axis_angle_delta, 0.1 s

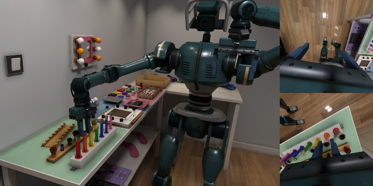R 547 -358 132, 2 9 -100, 100 -8 1, 26. L 379 173 438, 0 0 -100, 0 -100 0, 110. Base. Camera 1166 226 556, -85 -45 -27, -48 88 5

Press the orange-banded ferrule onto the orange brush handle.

right position: 0.0 0.0 1.7; rotation: -1.00 -0.03 -0.04 0.3
base: 0.0 0.0 0.0
